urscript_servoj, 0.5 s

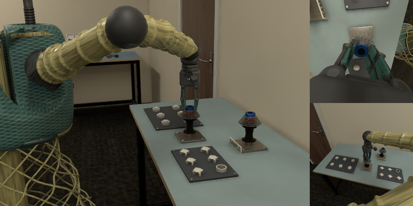R joints 145 64 31 120 -75 -74 166, 607 -399 151, 1 1 -100, -82 57 0, 35. Torso joints 617. Base. Camera -95 -1577 564, 40 87 -28, 91 -42 -3
servoj([2.5266, 1.1234, 0.5443, 2.0896, -1.3079, -1.2864, 2.9026])
rq_move(175)
set_torso([0.617])
set_base([0.000, 0.000, 0.0000])

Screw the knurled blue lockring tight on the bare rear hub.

servoj([2.5303, 1.1179, 0.5382, 2.0875, -1.2991, -1.2848, 2.9436])
rq_move(195)
set_base([0.000, 0.000, 0.0002])
